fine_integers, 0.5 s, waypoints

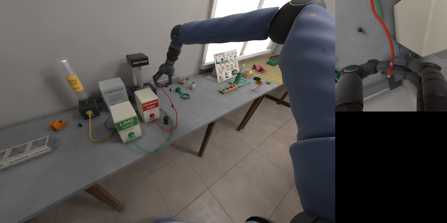R 905 -17 168, 6 36 -93, -23 91 34, 7, tips 0 -16 158, 15 14 159, -15 14 161. Base. Head -5 40. Camera 141 -11 567, 76 -6 -65, -8 -100 0
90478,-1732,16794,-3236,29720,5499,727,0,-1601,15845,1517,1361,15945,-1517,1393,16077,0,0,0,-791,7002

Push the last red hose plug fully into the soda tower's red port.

93888,2773,8132,-7358,29131,8412,56,0,-965,15504,1517,935,15707,-1517,597,15743,9,-28,-5,-635,7002
